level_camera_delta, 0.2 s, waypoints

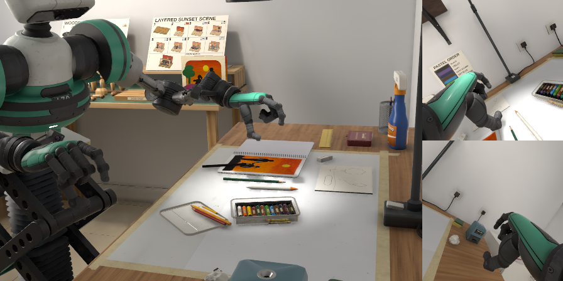R -207 314 814, 62 68 -38, 58 -73 -36, 39, tips 15 9 115, 15 84 117, 7 44 74, -10 40 66, -22 39 60. L 130 344 1253, 42 81 -42, -73 57 38, 40, tips 15 -9 116, 15 -85 116, 7 -43 75, -10 -40 66, -21 -40 59. Base. Camera 484, -1 28 96, 100 5 0

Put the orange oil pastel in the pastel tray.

R500500500500500500501t500500500i500500500m500500499r500499498l500500500 L496481531503503478499t500499499i500501499m500500500r500500500l500500499 B500500500
